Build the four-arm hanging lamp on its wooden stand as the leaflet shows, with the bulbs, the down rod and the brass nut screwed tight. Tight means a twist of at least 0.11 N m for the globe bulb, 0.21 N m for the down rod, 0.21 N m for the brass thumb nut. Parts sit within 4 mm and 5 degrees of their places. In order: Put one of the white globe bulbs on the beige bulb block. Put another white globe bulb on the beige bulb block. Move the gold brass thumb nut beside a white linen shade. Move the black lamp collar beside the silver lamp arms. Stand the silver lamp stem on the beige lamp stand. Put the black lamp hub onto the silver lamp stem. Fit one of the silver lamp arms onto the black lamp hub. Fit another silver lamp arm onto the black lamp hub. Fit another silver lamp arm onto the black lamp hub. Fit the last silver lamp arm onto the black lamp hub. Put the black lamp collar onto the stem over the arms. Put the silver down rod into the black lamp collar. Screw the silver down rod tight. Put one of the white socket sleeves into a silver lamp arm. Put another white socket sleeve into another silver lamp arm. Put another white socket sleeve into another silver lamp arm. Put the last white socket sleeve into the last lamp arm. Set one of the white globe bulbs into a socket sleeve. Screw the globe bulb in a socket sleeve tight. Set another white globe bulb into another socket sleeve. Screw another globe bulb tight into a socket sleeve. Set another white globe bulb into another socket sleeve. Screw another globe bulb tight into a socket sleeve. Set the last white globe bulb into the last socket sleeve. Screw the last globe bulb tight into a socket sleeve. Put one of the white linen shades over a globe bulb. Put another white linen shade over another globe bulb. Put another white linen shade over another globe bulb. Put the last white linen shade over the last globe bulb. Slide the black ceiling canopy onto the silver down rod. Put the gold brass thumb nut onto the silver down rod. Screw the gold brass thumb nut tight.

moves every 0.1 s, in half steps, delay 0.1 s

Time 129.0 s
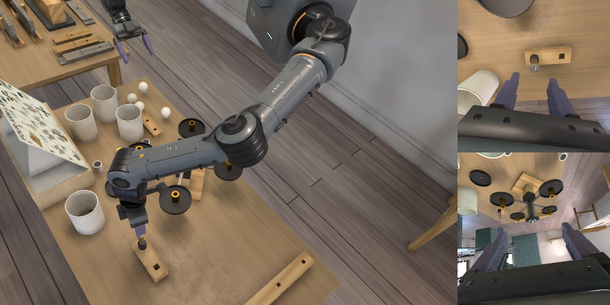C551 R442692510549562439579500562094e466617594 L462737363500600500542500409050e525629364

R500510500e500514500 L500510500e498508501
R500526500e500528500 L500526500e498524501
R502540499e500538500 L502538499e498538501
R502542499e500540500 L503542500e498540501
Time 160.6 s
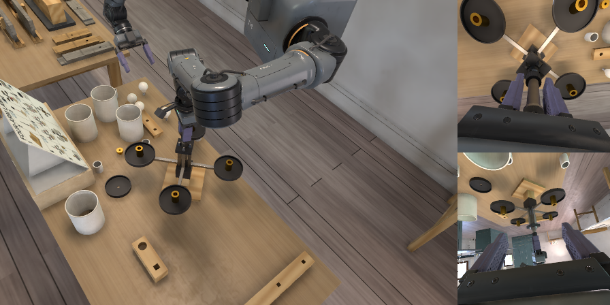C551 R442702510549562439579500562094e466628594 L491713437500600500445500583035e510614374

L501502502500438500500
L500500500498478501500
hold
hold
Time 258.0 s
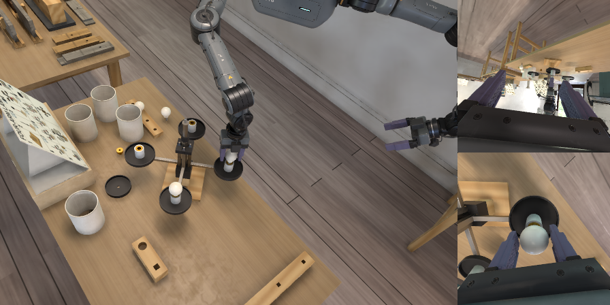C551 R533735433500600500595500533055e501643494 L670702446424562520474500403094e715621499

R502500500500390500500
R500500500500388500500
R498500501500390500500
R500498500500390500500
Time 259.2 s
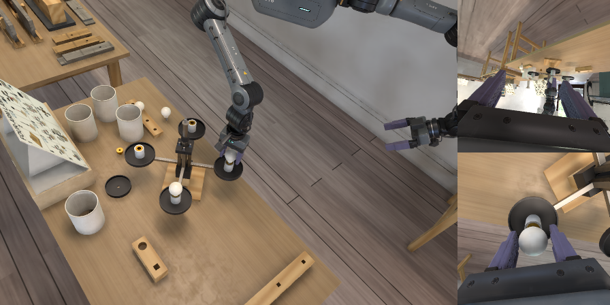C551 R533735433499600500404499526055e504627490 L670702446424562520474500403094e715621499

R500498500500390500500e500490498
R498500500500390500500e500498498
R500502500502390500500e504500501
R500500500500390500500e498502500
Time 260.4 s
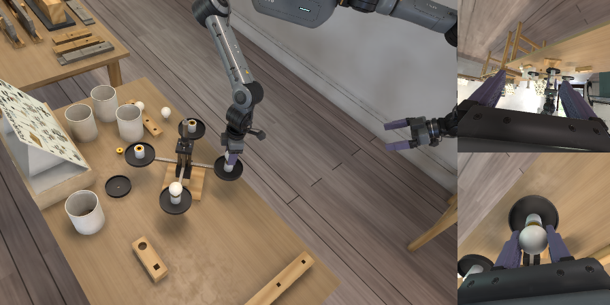C551 R533735433499600500514500401043e505625490 L670702446424562520474500403094e715621499

R500500500500500500490
R500500500500508500490
R500500500500550500490
R500500500500594500500
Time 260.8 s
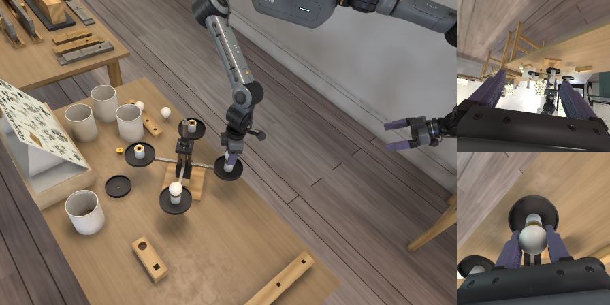C551 R533735433499600500497500400043e504626490 L670702446424562520474500403094e715621499

R502500500500614500500
R502500500498616500500
R502500500498616500500
R500500500499616498500
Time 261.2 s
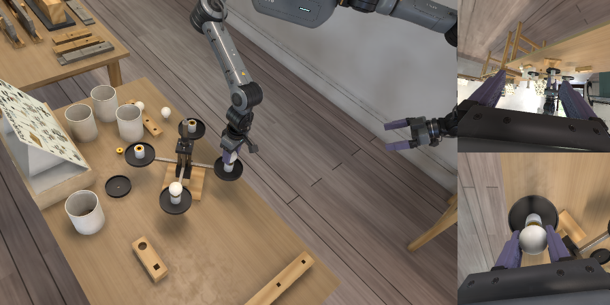C551 R533735433499600500421499438043e502633491 L670702446424562520474500403094e715621499

R500500500498618500500
R500502500500618500500
R500502500500616500500
R498500500500616500500
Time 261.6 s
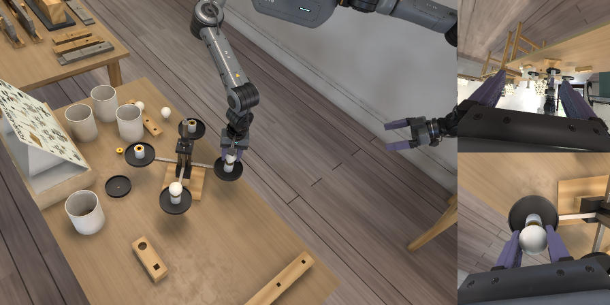C551 R533735433499600500403499523043e501639493 L670702446424562520474500403094e715621499

R498500500500618500500
R498502500500618500500
R498502501500618502500
R498500501500618502500
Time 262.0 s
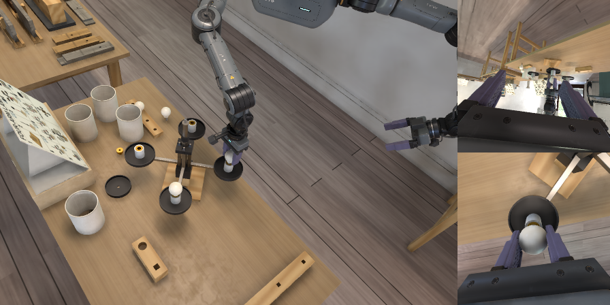C551 R533735433500600500458500591043e502644494 L670702446424562520474500403094e715621499

R498500501500616500500
R498502501500616500500
R498502500500618502500
R498502500500618500500
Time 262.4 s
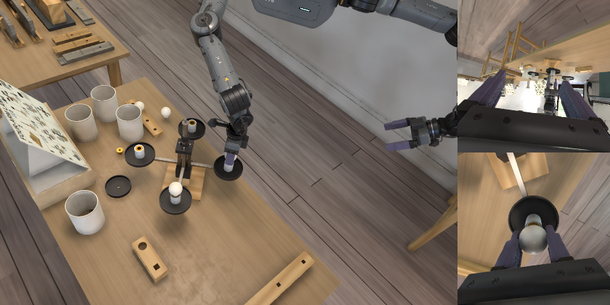C551 R533735433499600500544500590043e503648496 L670702446424562520474500403094e715621499

R498502501498618500500
R498502501498618500500
R498502500500616500500
R498502500500616502500
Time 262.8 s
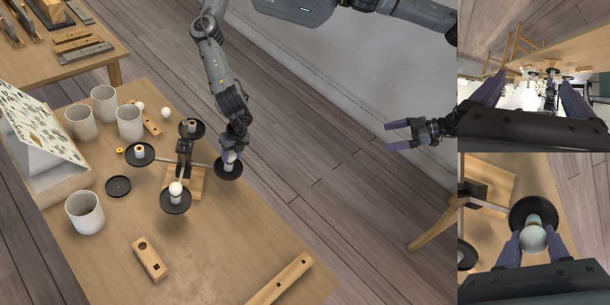C551 R533735433500600500598500522043e503652497 L670702446424562520474500403094e715621499

R498502500500618502500
R498502501500618500500e501508502
R500500500500618500500
R500500500500608502513e500498502
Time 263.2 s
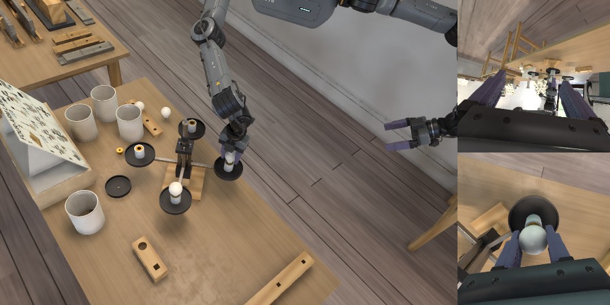C551 R533735433500600500578500437043e504654498 L670702446424562520474500403094e715621499

R500500502500566502500
R500500500500522500500
R500500500500504500500
hold
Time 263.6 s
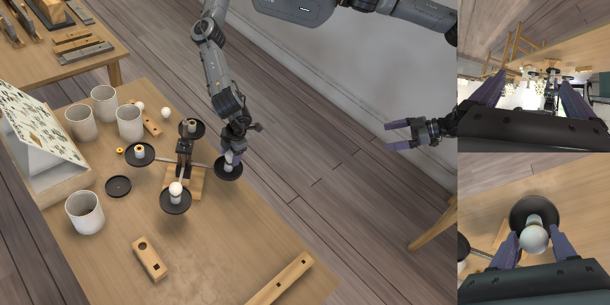C551 R533735433500600500555500417056e504654498 L670702446424562520474500403094e715621499

hold
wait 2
R500500500500450500500
R500500500500402500500
R500498500500388500500
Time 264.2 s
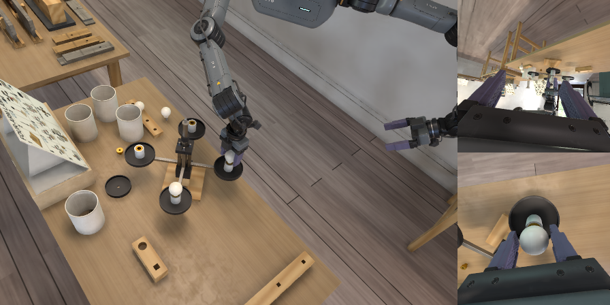C551 R533736433499600500582500442056e503653498 L670702446424562520474500403094e715621499

R500498500500386500500
R500500500502384500500
R500500500502386500500
R500500498500386500500
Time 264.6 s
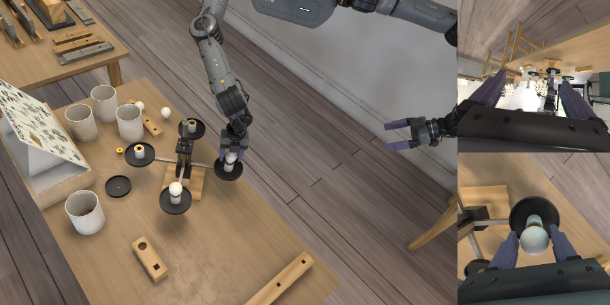C551 R533735433499600500597501526056e503650496 L670702446424562520474500403094e715621499

R500500500500386500500
R500500500502384500500
R500500500502384500500
R500500500500384500500e494476492
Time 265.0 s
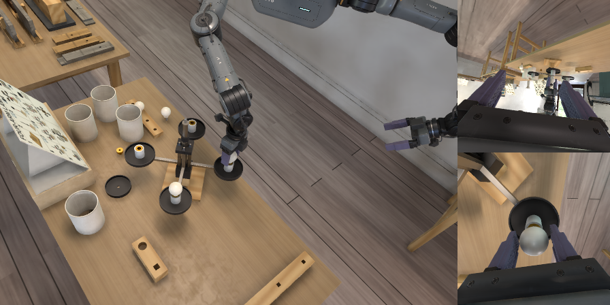C551 R533735433499600500541500591056e502646495 L670702446424562520474500403094e715621499

R500500500500386500500
R498498500500386500500
R500500500502386500500
R500500500502386500500
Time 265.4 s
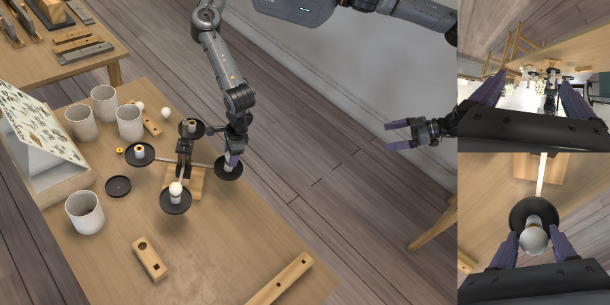C551 R533736433499600500457500590056e502641493 L670702446424562520474500403094e715621499

R502500500500386498500
R500500500500384498500
R498500500500384500500
R500498498500386500500
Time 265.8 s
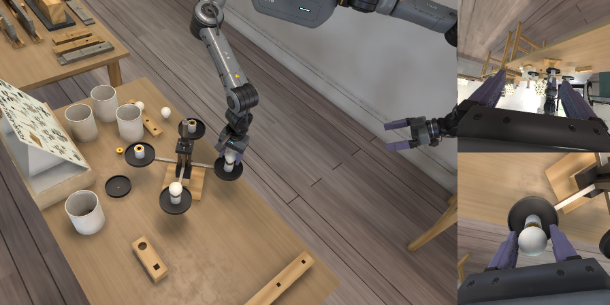C551 R533735433500600500403500524056e502636492 L670702446424562520474500403094e715621499

R502500500500386500500
R502500500500386500500
R500500500500386500500e508464492
R500500500500386500500
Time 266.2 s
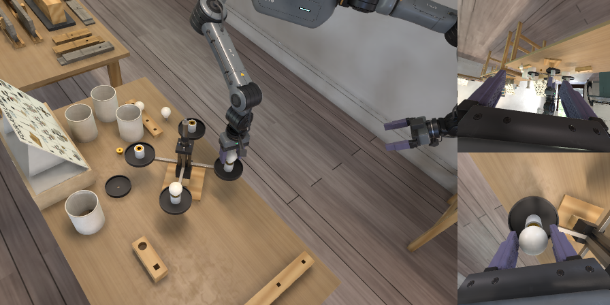C551 R533736433500600500419499441056e503630491 L670702446424562520474500403094e715621499

R498498500500384500500
R500500500502386500500e511480497
R500500500502394500460e507496498
R500500500500434500460
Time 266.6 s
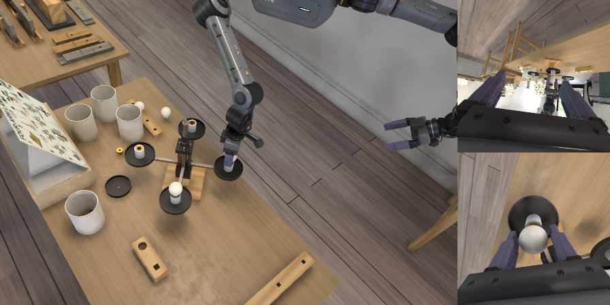C551 R533736433499600500492500400056e505626490 L670702446424562520474500403094e715621499

R500500500500476500460
hold
hold
R500500500500502500460
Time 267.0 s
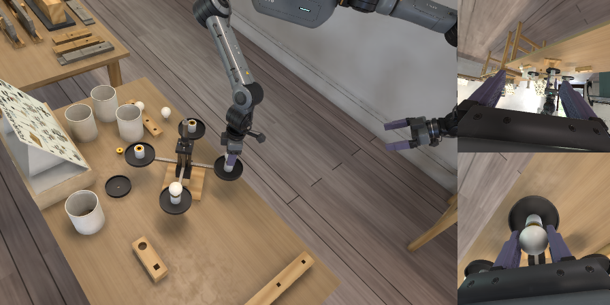C551 R533736433499600500502500400042e505625489 L670702446424562520474500403094e715621499

R500500500500510500490
R500500500500550500490
R500500500498594500490
R500500500498614500500
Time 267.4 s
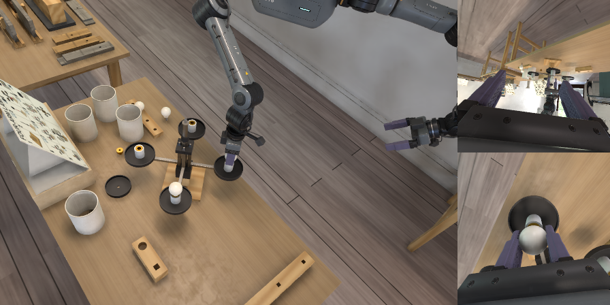C551 R533736433499600500465500406042e504628490 L670702446424562520474500403094e715621499

R500498498498616500500
R500498500500618500500
R500500500500618500500
R500502500500616500500
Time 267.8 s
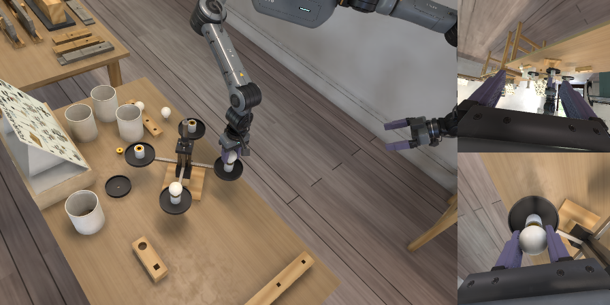C551 R533736433500600500405500469042e502635492 L670702446424562520474500403094e715621499

R500502500498616500500
R500500500498618501500
R498500500500618500500
R498500500500616500500
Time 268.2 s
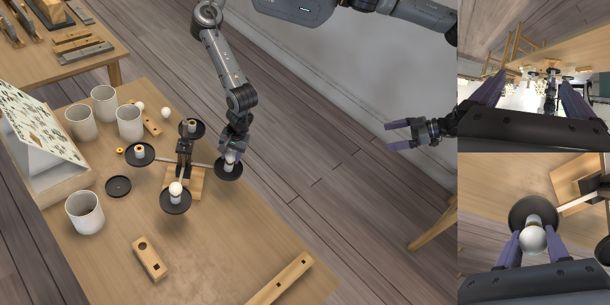C551 R533736433500600500416500554042e501641493 L670702446424562520474500403094e715621499

R498500500500616502500
R498500501500618502500
R498500501500618500500
R498500500500616500500
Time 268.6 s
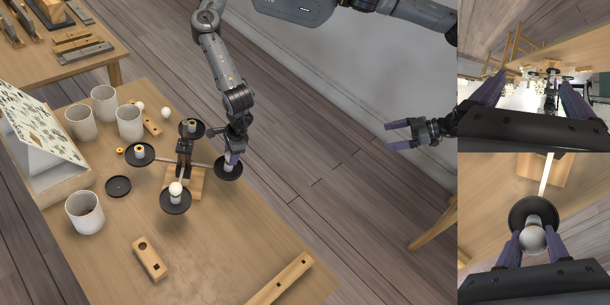C551 R533736433500600500490500600042e501645495 L670702446424562520474500403094e715621499

R500502500500616500500
R500502500500618500500
R500500502500618500500
R498502501500618500500
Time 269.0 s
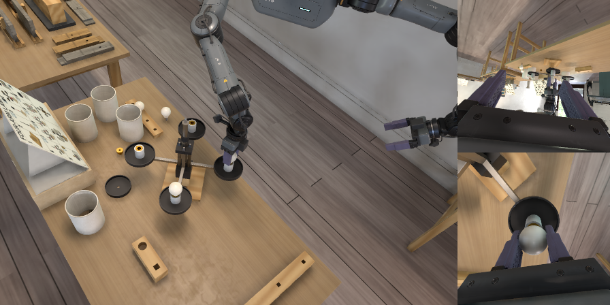C551 R533736433499600500572500570042e503650496 L670702446424562520474500403094e715621499

R498502500498616500500
R498502500498618500500
R498502500500618500500
R500502500500616500500
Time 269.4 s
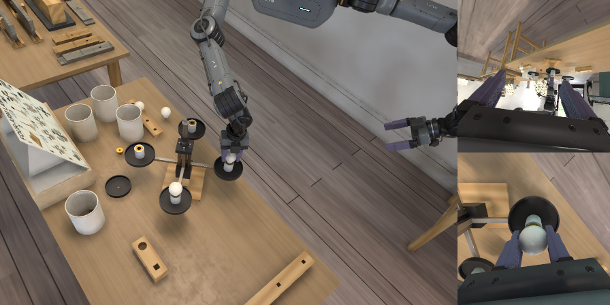C551 R533736433500600500599500487042e504653498 L670702446424562520474500403094e715621499

R500502500500616502500
R500500500498616500500e499508504
R500500500498610500513
R500500500500568500500
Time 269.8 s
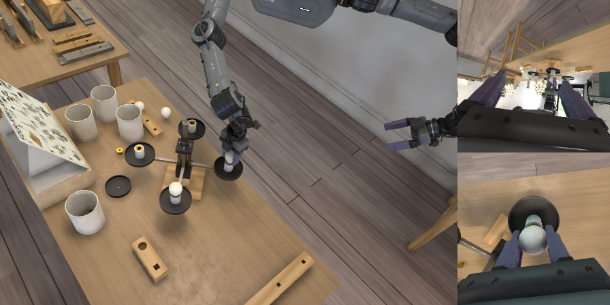C551 R533736433499600500555500416042e505655499 L670702446424562520474500403094e715621499

R500500500500524500500
hold
hold
hold
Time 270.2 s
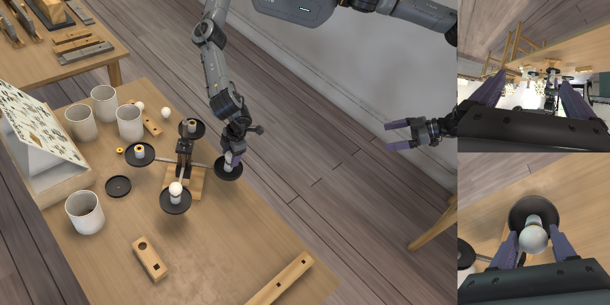C551 R533736433499600500545500411055e505656499 L670702446424562520474500403094e715621499

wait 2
R500500500500454500500
R500500500500408500500
R500498500500394500500
R500498500502394500500e496478491
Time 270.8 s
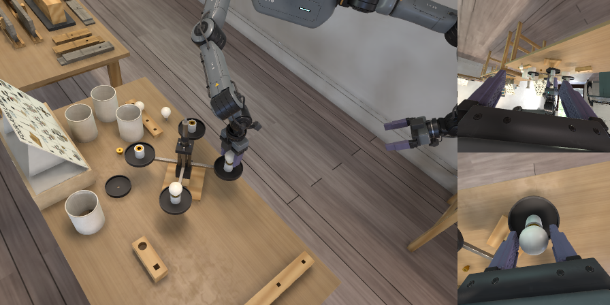C551 R533736433499600500579500439055e504654498 L670702446424562520474500403094e715621499

R500500500502394500500
R500500498500394500500
R500500502500392500500
R500500502500392500500
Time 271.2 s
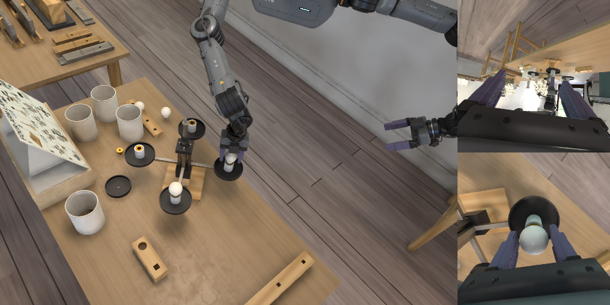C551 R533736433499600500599501516055e503650497 L670702446424562520474500403094e715621499

R500500500502394500500
R500500498502394500500
R500500498500394500500
R500500500500392500500
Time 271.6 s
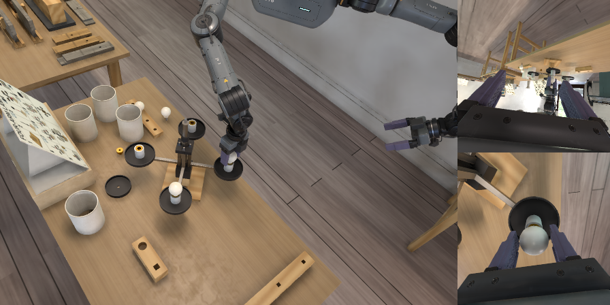C551 R533736433499600500556500583055e502647495 L670702446424562520474500403094e715621499

R500498502500392500500
R500500500502394500500
R498500500502394500500e500474492
R500500500500402498497
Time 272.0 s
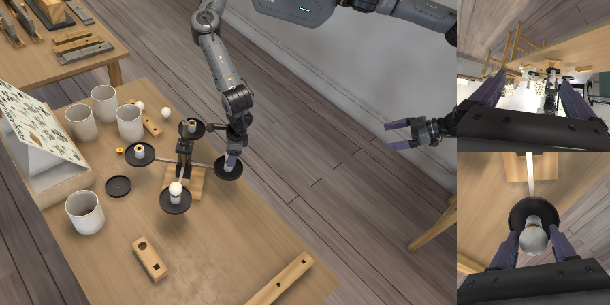C551 R533736433499600500477500597055e502643494 L670702446424562520474500403094e715621499

R500500500500438500500
R500500500
hold
R500500500500500498497
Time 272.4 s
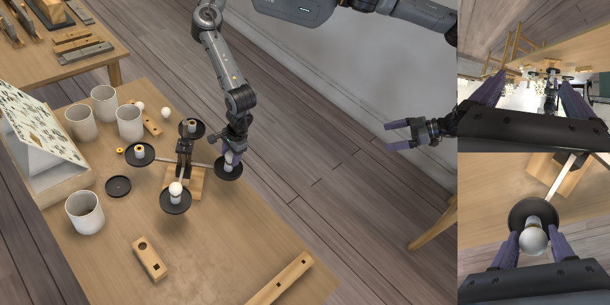C551 R533736433499600500443500582052e502641493 L670702446424562520474500403094e715621499

hold
R500500500500500500497
hold
R500500500500500500497
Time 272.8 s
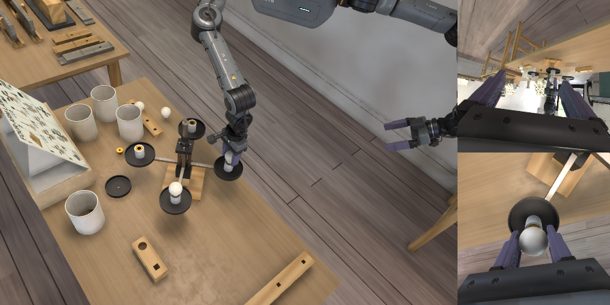C551 R533736433500600500443500582046e502641493 L670702446424562520474500403094e715621499

hold
R500500500500502500497
hold
R500500500500508500497
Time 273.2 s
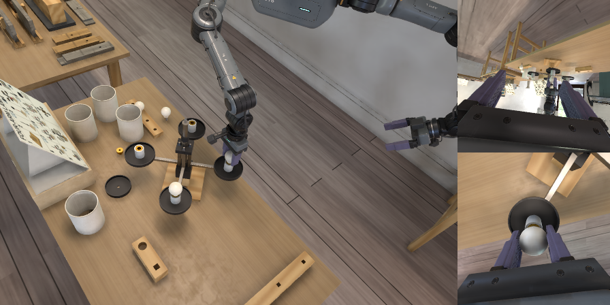C551 R533736433500600500443500582044e502641493 L670702446424562520474500403094e715621499

R500500500500544500500
R500500500500584500500
R500500500500604500500
R500500500500608500500
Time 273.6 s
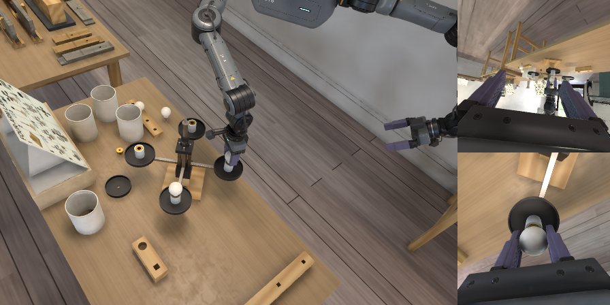C551 R533736433500600500483500599044e502644494 L670702446424562520474500403094e715621499

R500498500500606500500
R500500500500606502500
R500500500500606502500
R500500500498606500500
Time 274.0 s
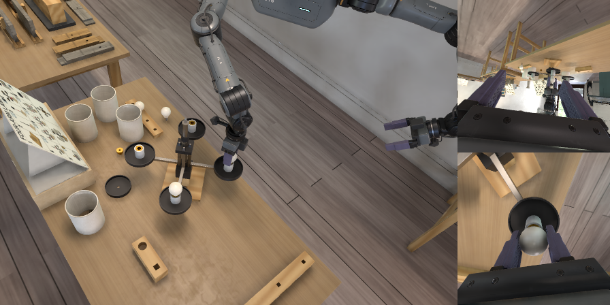C551 R533736433499600500560500580044e503648496 L670702446424562520474500403094e715621499

R500500500498606500500
R500500500500608500500
R502500500500608500497
R502502500500606500497
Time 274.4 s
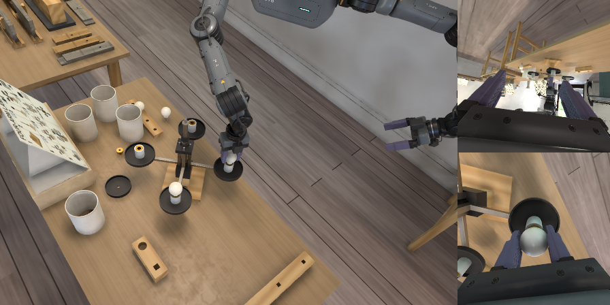C551 R533736433499600500599501511043e503652497 L670702446424562520474500403094e715621499

R500502502500600500500
R500502502500594500500
R498502501500588500500
R495502503500582500507
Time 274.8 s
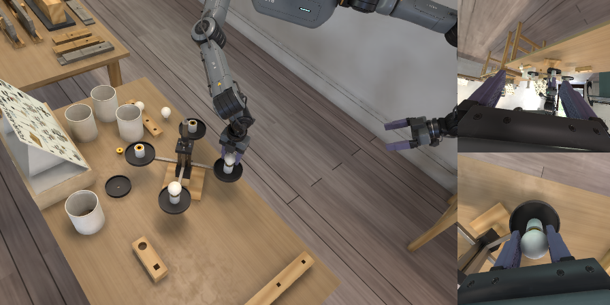C551 R534736433500600500581500442044e505654498 L670702445424562520474500403094e715621499

R493502502499572502507
R491504502499560502515
R491504504501538502500
hold
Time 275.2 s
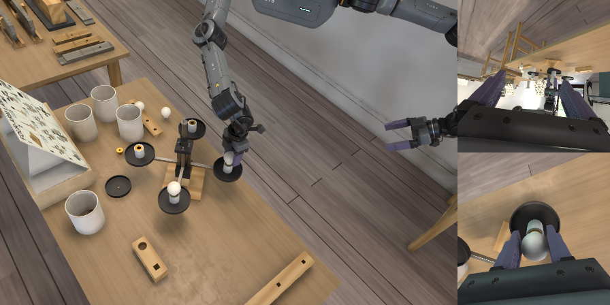C551 R534736433500600499545499411045e505656499 L670702446424562520474500403094e715621499

R493502502500504500500
R500500500
hold
hold
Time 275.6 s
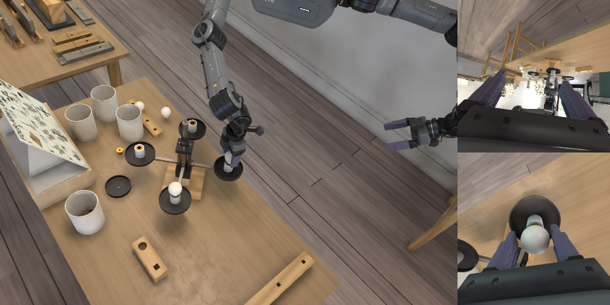C551 R533736433499600500541500409059e505656499 L670702446424562520474500403094e715621499

hold
R501476480494498499500e494478490
R501452465490494499509e485464486
R487452486492482500500e454460492
R473472526496468499500e424468505
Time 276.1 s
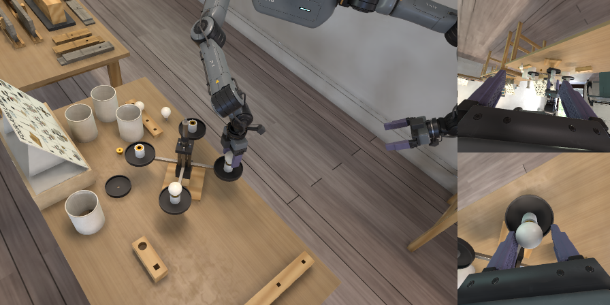C551 R533730429500600495545495411059e500650497 L670702445424562520474500403094e715621499

R464482544500462500500e419474516
R457482555502452500500e414478527
R444478574502436500500e394470541
R430476594502424500500e381450552
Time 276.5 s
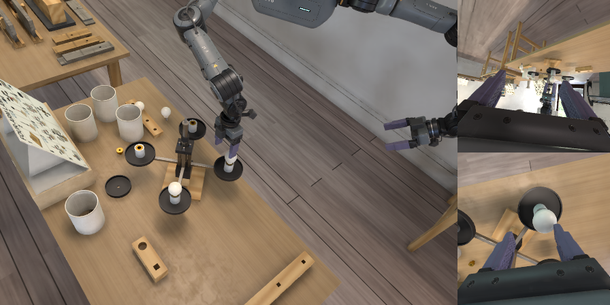C551 R525725439501600494572495431068e480644503 L670702446424562520474500403094e715621499

R425476600504420501500e389426554
R427480599504418501500e403412556
R429486597502418500500e416420561
R429498597502418500500e426444570
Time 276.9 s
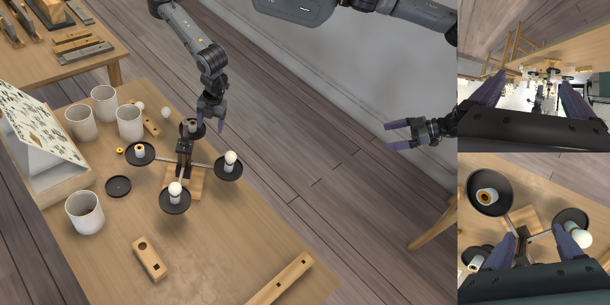C551 R509720461503600497599497484068e458628516 L670702445424562520474500403094e715621499

R430512596504418501500
R433526590502418500500
R437540585502418500500
R437552583501418502500
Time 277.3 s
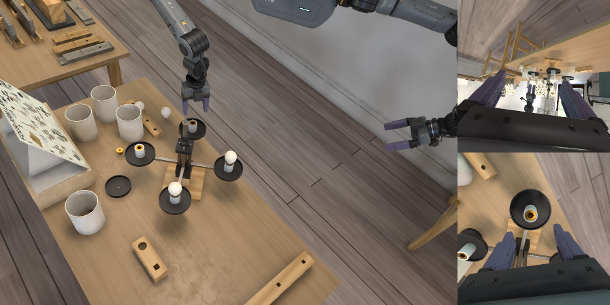C551 R494724482503600500589497545068e446625533 L670702446424562520474500403094e715621499

R440564580500418502500
R442574580500420500500
R441576578500420500500
R441576576498420501500
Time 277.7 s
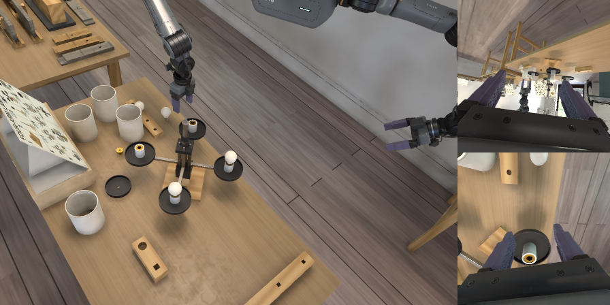C551 R481739500502600502546498589068e440629548 L670702446424562520474500403094e715621499

R441576578498420501500
R443574576498420501500
R447568571498424501500e494522556
R456558559498436500500e497524553
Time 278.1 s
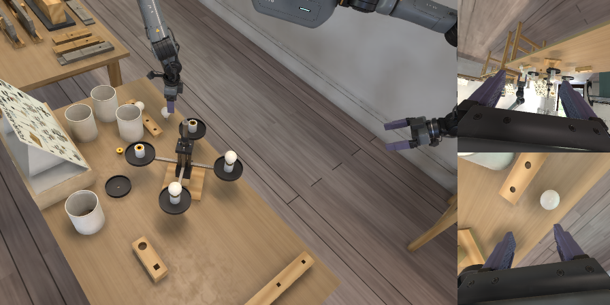C551 R468755516500600501488499599068e438633560 L670702446424562520474500403094e715621499

R466544545498454500500e498516539
R478526527498470500500e499506520
R491510510500486500500e500504508
Re500500502
